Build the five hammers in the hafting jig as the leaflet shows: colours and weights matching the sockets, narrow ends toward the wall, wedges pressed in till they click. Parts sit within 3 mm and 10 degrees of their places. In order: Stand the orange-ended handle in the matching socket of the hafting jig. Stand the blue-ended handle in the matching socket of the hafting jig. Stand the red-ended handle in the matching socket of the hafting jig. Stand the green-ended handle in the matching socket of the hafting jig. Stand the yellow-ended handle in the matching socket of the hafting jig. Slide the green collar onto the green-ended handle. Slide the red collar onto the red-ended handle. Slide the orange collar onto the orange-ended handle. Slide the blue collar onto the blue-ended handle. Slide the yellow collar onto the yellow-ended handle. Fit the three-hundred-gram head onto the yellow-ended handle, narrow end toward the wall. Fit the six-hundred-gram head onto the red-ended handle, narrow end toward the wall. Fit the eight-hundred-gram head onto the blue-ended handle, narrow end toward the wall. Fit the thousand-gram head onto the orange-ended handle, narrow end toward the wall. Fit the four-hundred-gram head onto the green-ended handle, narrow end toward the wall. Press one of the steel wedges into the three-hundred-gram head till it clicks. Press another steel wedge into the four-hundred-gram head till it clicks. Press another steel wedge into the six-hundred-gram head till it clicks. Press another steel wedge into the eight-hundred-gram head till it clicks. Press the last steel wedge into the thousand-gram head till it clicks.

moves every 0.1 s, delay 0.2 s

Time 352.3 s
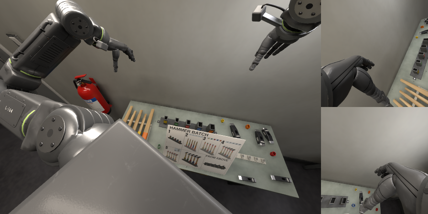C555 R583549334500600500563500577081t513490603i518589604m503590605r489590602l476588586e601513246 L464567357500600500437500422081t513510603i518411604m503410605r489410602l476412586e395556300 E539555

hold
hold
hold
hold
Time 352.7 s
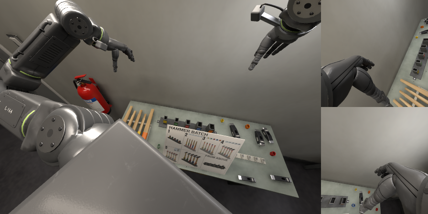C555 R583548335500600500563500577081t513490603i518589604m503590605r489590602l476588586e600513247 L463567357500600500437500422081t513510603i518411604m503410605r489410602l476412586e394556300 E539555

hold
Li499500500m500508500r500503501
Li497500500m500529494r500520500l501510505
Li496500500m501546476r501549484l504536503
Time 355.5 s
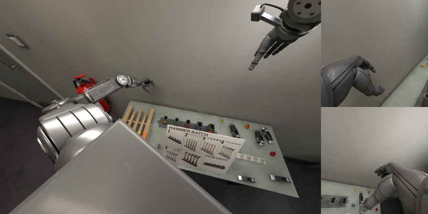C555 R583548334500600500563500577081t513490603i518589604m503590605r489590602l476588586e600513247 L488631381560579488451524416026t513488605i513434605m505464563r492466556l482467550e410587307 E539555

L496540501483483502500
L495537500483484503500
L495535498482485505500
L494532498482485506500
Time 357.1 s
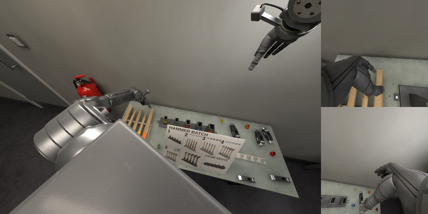C555 R583548334500600500563500577081t513490603i518589604m503590605r489590602l476588586e600513247 L481675377553578466525447419026t513488605i513434605m505464563r492466556l482467550e425593317 E539555

L494511483487488515500
L495509482488487516500e515501509
L495508481489487517500
L496506480490487518500
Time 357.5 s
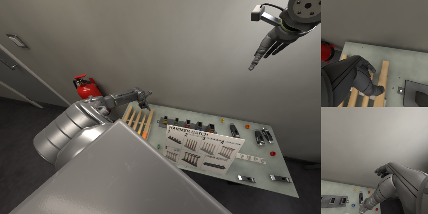C555 R583548334500600500563500577081t513490603i518589604m503590605r489590602l476588586e600513247 L478680372545579460546440435026t513488605i513434605m505464563r492466556l482467550e430595319 E539555

L497505478491487518500e515503506
L498503476493488518500e514500508
L498501475495488519500e513496511
L500500474497488520500e514494513
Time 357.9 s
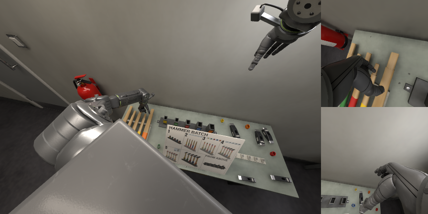C555 R583549334500600500563500577081t513490603i518589604m503590605r489590602l476588586e600513247 L476682366537582456565444449026t513488605i513434605m505464563r492466556l482467550e434596321 E539555

L502500472499488521500e517488519
L504500471500489521500e522483524
L505501471502490520500e529481527
L504504474503490519500e533484523
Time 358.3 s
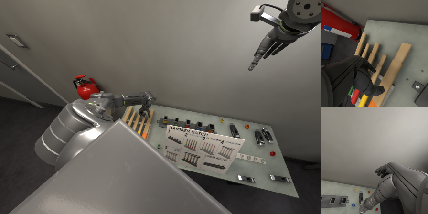C555 R583549334500600500563500577081t513490603i518589604m503590605r489590602l476588586e600513247 L476684357522587457585461464026t513488605i513434605m505464563r492466556l482467550e438594325 E539555

L503509480503491514500e533493515
L502511487502492510500e527500506
L502508492e518503502
L501504496
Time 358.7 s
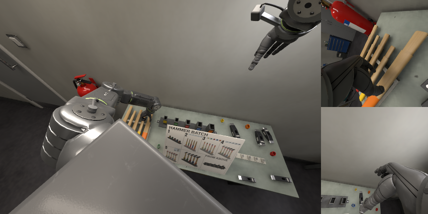C555 R583548334500600500563500577081t513490603i518589604m503590605r489590602l476588586e600513247 L476685348507592462595482474026t513488605i513434605m505464563r492466556l482467550e448588333 E539555

hold
hold
hold
hold
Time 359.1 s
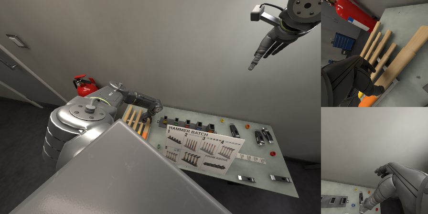C555 R582548334500600500563500577081t513490603i518589604m503590605r489590602l476588586e600513247 L477688347505593463597486478026t513488605i513434605m505464563r492466556l482467550e452589333 E539555

hold
L500498498
L500498497
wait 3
L502505498501500500500
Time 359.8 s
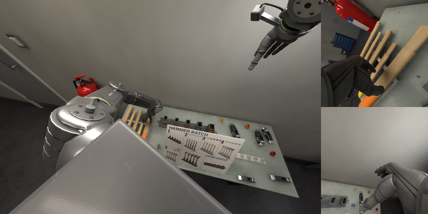C555 R582548334500600500563500577081t513490603i518589604m503590605r489590602l476588586e600513247 L477688347505593462597486478026t513488605i513434605m505464563r492466556l482467550e452589333 E539555

L502511497e513504500
L503518496e519506499
L502520497t500497500i500503500e522507498
L502519498t500495500i500505500e519509495
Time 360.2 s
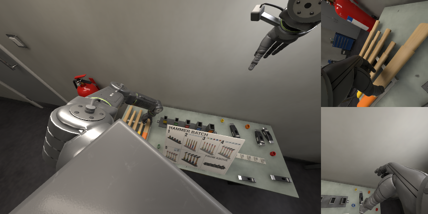C555 R582548334500600500563500577081t513490603i518589604m503590605r489590602l476588586e600513247 L477689346505593463597486478026t513488605i513434605m505464563r492466556l482467550e453590333 E539555

L501515499t500495500i500505500e515509494
L500509499501500499500t500495500i499500500
Lt500500499i500501500
Lt500495499i500507499m500500499r500500499l500500499
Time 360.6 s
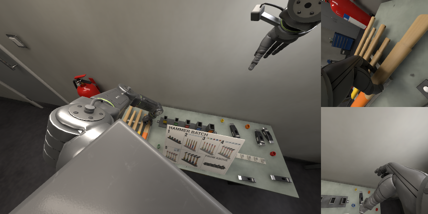C555 R582548334500600500563500577081t513490603i518589604m503590605r489590602l476588586e599513247 L478697346505593463597486478021t513484605i513437606m505464562r492466556l482467550e459592332 E539555

L500500499t501489498i502514497m500500497r500500497l500500498
Lt501485497i502516496
Lt501485497m500500497r500500497l500500498
Lt501484497m500500497l501500498
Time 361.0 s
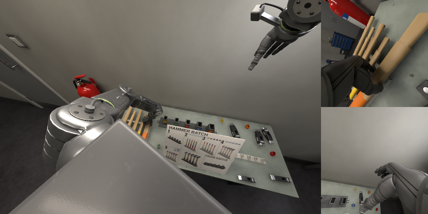C555 R582548334500600500563500577081t513490603i518589604m503590605r489590602l476588586e600513247 L478697346506593463597486478019t513483604i513439605m505464560r492466554l482467549e460593331 E539555

L500498499r500500498
L500492498t501485497m500500497r500500498l500500498
L499484497
L499474494m500500498r500500498l500500498e488479513
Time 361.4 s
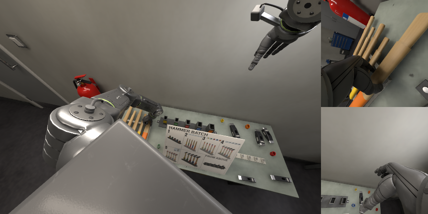C555 R582548334500600500563500577081t513490603i518589604m503590605r489590602l476588586e600513247 L478697346506593463597486478018t513482604i513439605m505464557r492466552l483467547e460593331 E539555

L499466491m500500498r500500498e488470518
L498462488e489465519
L497461485m500499498r500499498l500499498e488464517
L496462482e486469513
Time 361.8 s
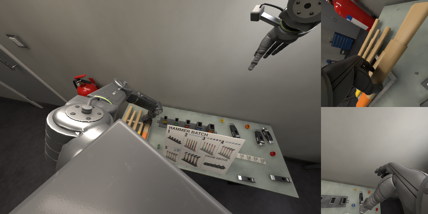C555 R582548334500600500563500577081t513490603i518589604m503590605r489590602l476588586e600513247 L478689344506593464596486478018t513482604i513439605m505463554r492467549l482467545e456587335 E539555

L496465480e485474509
L496471481e488480506
L496478485r500499499l500499500e494483505
L498487490e500489504
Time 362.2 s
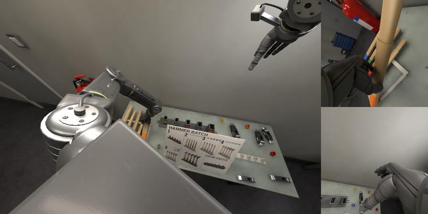C555 R582548334500600500563500577081t513490603i518589604m503590605r489590602l476588586e600513247 L476676339506593464596486478019t513482604i513439605m505463553r492466548l482466543e450575340 E539555

L499493495
hold
hold
hold
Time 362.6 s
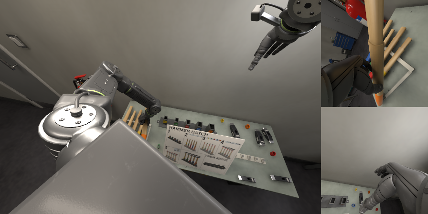C555 R583548334500600500563500577081t513490603i518589604m503590605r489590602l476588586e600513247 L476672336506593464596486478019t513482604i513439605m505462553r492465547l482465543e448571341 E539555

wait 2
L500487498
L501475498
L503467499502504500500
L506468501504508499500e495480504
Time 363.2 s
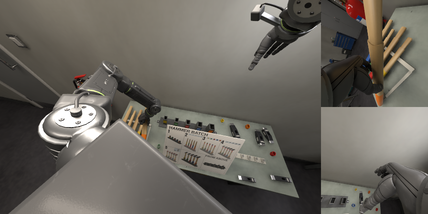C555 R582548334500600500563500577081t513490603i518589604m503590605r489590602l476588586e600513247 L475672336506593464597486478019t513482604i513439605m505462553r492465547l482465543e448570341 E539555

L513470504506514497500e503478506
L521472507507517495500e506480506
L531470511508520492500e508483505
L538468514508520491500e508483505
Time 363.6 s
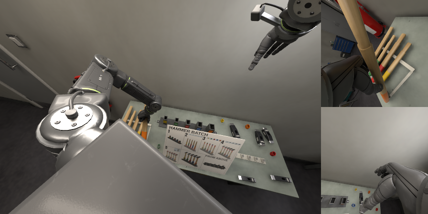C555 R583548334500600500563500577081t513490603i518589604m503590605r489590602l476588586e600513247 L477661336504594467594485470019t513482604i513439605m505462553r492465547l482465543e445563343 E539555

L544465516509520489500e509482505
L547464516508519488500
L551463516508518487500
L553463516508518487500
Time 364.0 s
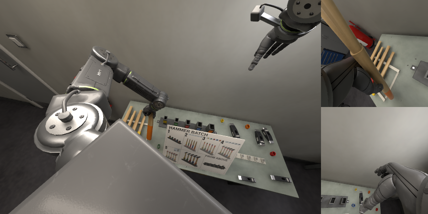C555 R582549334500600500563500577081t513490603i518589604m503590605r489590602l476588586e600513247 L489651342507597475583480447019t513482604i513439605m505462553r492465547l482465543e447557344 E539555

L556463515509517486500
L557465514509517486500e519486504
L558466512509517486500e521485504
L559468511510517486500
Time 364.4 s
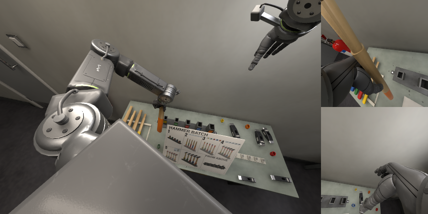C555 R582548334500600500563500577081t513490603i518589604m503590605r489590602l476588586e600513247 L507638348517597482565475429019t513482604i513439605m505462553r492465547l482465543e451552346 E539555

L560470509510517486500
L562473506510517486500
L564477503510517487500
L565481499510518488500e537498501
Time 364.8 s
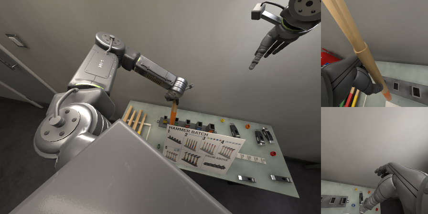C555 R582548334500600500563500577081t513490603i518589604m503590605r489590602l476588586e599512247 L528627352530595488545474415019t512482604i513439605m505462553r492465547l482465543e458547347 E539555

Re500499501 L566486494511518489500e539504498
L566491489511519490500
L565498483511520491500
L564504478510521493500t503486497i501514497r499499500e545512491
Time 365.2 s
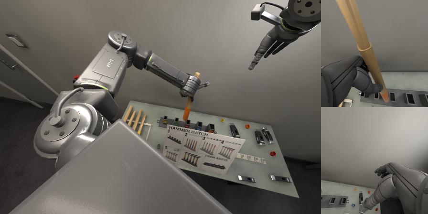C555 R582548334500600500563500577081t513490603i518589604m503590605r489590602l476588586e599513246 L551620353541591491523480405019t512482604i513439605m505462553r492465547l482465543e470547347 E539555

L562510473509521495500e549515487
L560515470507522498500e549515484
L557518469506522499500e548518481
L554518471504521498500e543516480
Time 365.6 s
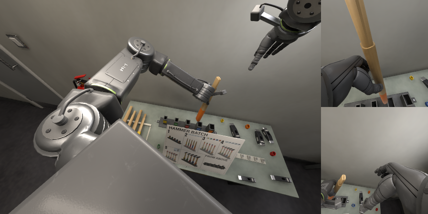C555 R582549334500600500563500577081t513490603i518589604m503590605r489590602l476588586e599512246 L573621346546588491497491400019t513482604i512439605m505462553r491464547l482465543e485551344 E539555

L545515478502517497500
L534511486501513497500
L519507493500508497500
Lt500486497
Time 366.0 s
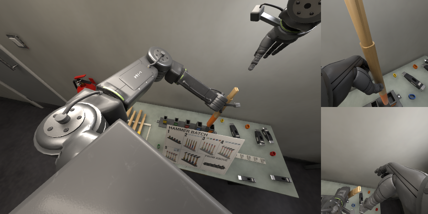C555 R582549334500600500563500577081t513490603i518589604m503590605r489590602l476588586e599512247 L592627337544588484473496404019t514482605i512439605m505463553r491464547l482465543e500556337 E539555

hold
hold
hold
hold
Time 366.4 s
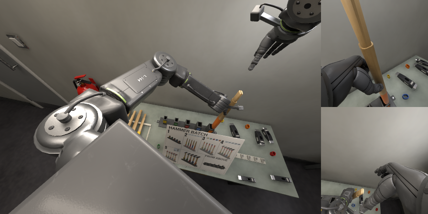C555 R582549334500600500563500577081t513490603i518589604m503590605r489590602l476588586e599512246 L597629335545587481466497406019t513482604i512439605m505463553r491464547l482465543e502558335 E539555

hold
L498499499
hold
hold
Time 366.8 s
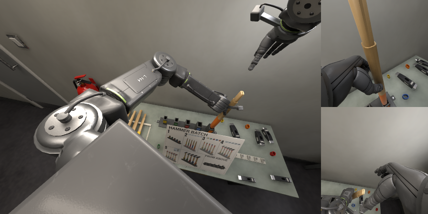C555 R582549334500600500563500577081t513490603i518589604m503590605r489590602l476588586e599512247 L597629335545587481466497406019t512482604i512439605m505463553r491464547l482465543e502558335 E539555

L498499500
hold
hold
L499499499
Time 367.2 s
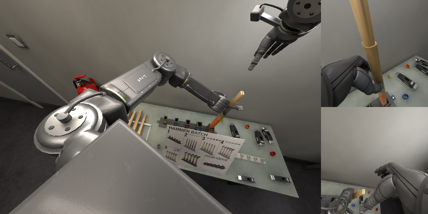C555 R582549334500600500563500577081t513490603i518589604m503590605r489590602l476588586e599512246 L597629335545587481466497406019t512482604i512439605m505463553r491464547l482465543e502558336 E539555

hold
hold
hold
hold
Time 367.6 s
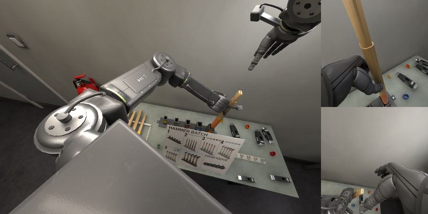C555 R582549334500600500563500577081t513490603i518589604m503590605r489590602l476588586e599512246 L597630335545587481466497406019t512482604i512439605m505463553r491464547l482465543e502559336 E539555

hold
hold
L500499498
L502498497
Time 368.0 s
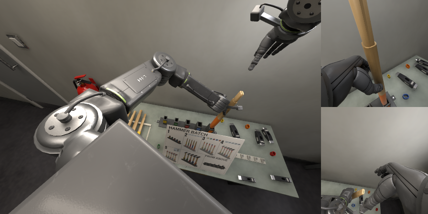C555 R582549334500600500563500577081t513490603i518589604m503590605r489590602l476588586e599512247 L597630335545587481466497406019t512482604i512439605m505463553r491464547l482465543e502559336 E539555

L504498496
L503500497
L502503497
L500505498t500486497i503514497
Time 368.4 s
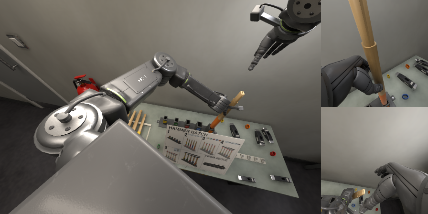C555 R582549334500600500563500577081t513490603i518589604m503590605r489590602l476588586e599512246 L598629335545587481466497406019t512482604i512439605m505463553r491464547l482465543e503559335 E539555

L499506499
L499506500
L499498499
hold
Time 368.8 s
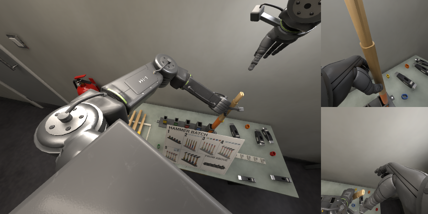C555 R582549334500600500563500577081t513490603i518589604m503590605r489590602l476588586e599512247 L598631334545587481466497406019t512482604i513439605m505463553r491464547l482465543e503560335 E539555

hold
hold
hold
L498499499
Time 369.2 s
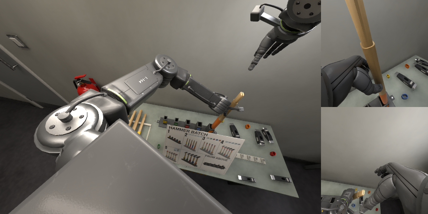C555 R582549334500600500563500577081t513490603i518589604m503590605r489590602l476588586e599513247 L599631334545587481466497406019t511482604i514439605m505463553r491464547l482465543e504560335 E539555

L498498499t503486497i501514497
L498496500
L499493500
hold
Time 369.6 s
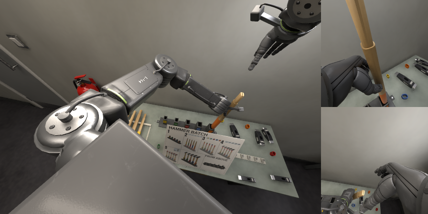C555 R582549334500600500563500577081t513490603i518589604m503590605r489590602l476588586e599512247 L598631334545587481466497406019t511482604i514439605m505463553r491464547l482465543e503560335 E539555

L499496499501500500500
hold
hold
hold
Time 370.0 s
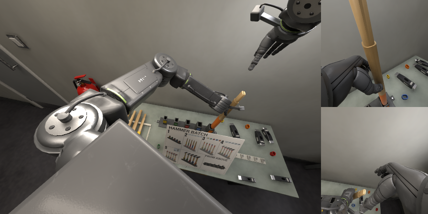C555 R582549334500600500563500577081t513490603i518589604m503590605r489590602l476588586e599512246 L598629334545587481466497406019t512482604i513439605m505463553r491464547l482465543e503559335 E539555

hold
hold
hold
L499498499
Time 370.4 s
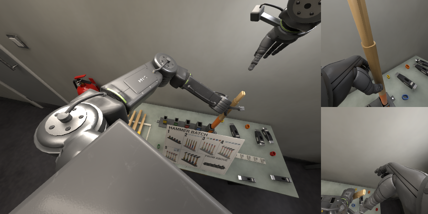C555 R582549334500600500563500577081t513490603i518589604m503590605r489590602l476588586e599512247 L598629334545588482466498406019t512482604i513439605m505463553r491464547l482465543e503559335 E539555

hold
hold
hold
L498499499500499500500
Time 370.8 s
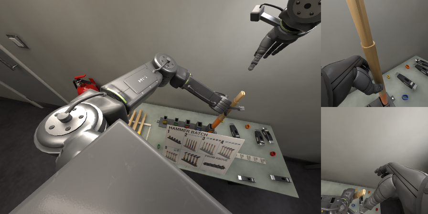C555 R582549334500600500563500577081t513490603i518589604m503590605r489590602l476588586e599512247 L598629334545588482466498406019t512482604i513439605m505463553r491464547l482465543e503559335 E539555

L498499498501498500500
L497499497501496500500t503486497
L497498496502495500500
L497498496501495500500
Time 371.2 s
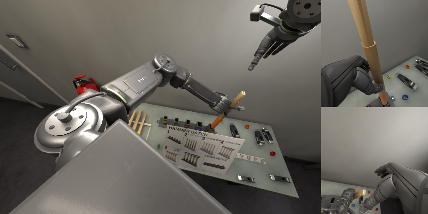C555 R582549334500600500563500577081t513490603i518589604m503590605r489590602l476588586e599512246 L598629334545588482467498406019t512482604i513439605m505463553r491464547l482465543e503559335 E539555

L497499497501496501500
L498499498
hold
hold
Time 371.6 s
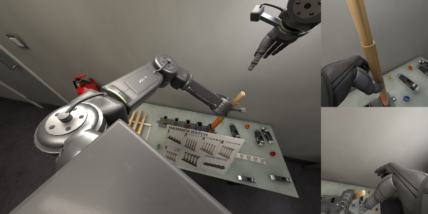C555 R582549334500600500563500577081t513490603i518589604m503590605r489590602l476588586e599512247 L597629334546588486472499404019t513482605i513439605m505463553r491464547l482465543e504560334 E539555

hold
hold
hold
hold
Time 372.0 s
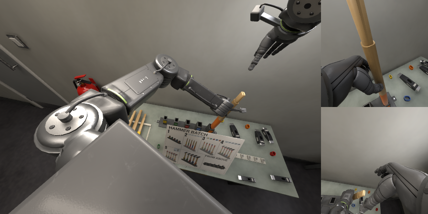C555 R582549334500600500563500577081t513490603i518589604m503590605r489590602l476588586e599512247 L597629333545588487473499404019t513482605i513439605m505463553r491464547l482465543e504560334 E539555

hold
hold
hold
L499499500
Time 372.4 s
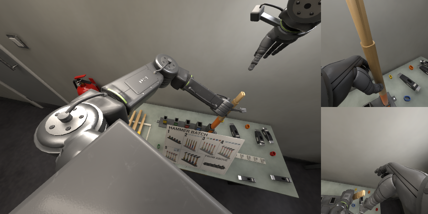C555 R582549334500600500563500577081t513490603i518589604m503590605r489590602l476588586e599512247 L597629334545588487473499404019t513482605i513439605m505463553r491464547l482465543e504560334 E539555

L499500502
L499501503
L499503502
L499505500
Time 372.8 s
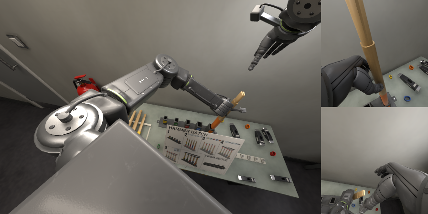C555 R582549334500600500563500577081t513490603i518589604m503590605r489590602l476588586e599512247 L597629334545588487473499404019t513482605i513439605m505463553r491464547l482465543e504560334 E539555

L499506499
L499506498
L499506499
L499505499
